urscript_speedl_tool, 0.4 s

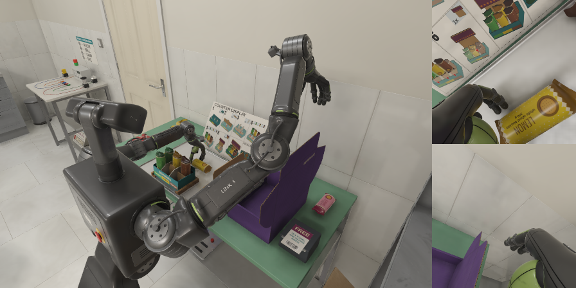R 289 351 783, 0 100 0, 82 0 57, 96, tips 15 -12 123, 21 106 124, 4 106 125, -13 107 122, -28 104 102. L -135 868 1200, -23 95 -23, -64 -33 -70, 65, tips 15 -6 124, 24 -87 126, 7 -87 125, -10 -40 66, -21 -39 60. Base. Camera 1732, -1 54 84, 100 2 0

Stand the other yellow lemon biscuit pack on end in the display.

speedl(in_tool([0.000, 0.000, 0.000, 0.00, 0.00, 0.00]), a=5) # right
rq_move(0) # right
set_thumb([0.000, 0.000, 0.000]) # right
set_index([0.000, 0.000, 0.000]) # right
set_middle([0.000, 0.000, 0.000]) # right
set_ring([0.000, 0.000, 0.000]) # right
set_little([0.000, 0.000, 0.000]) # right
speedl(in_tool([0.001, -0.001, 0.017, 0.00, 0.00, 0.00]), a=5) # left
rq_move(82) # left
set_thumb([0.000, 0.000, 0.000]) # left
set_index([0.000, 0.000, 0.000]) # left
set_middle([0.000, 0.000, 0.000]) # left
set_ring([0.000, 0.000, 0.000]) # left
set_little([0.000, 0.000, 0.000]) # left
set_base([0.000, 0.000, 0.000])
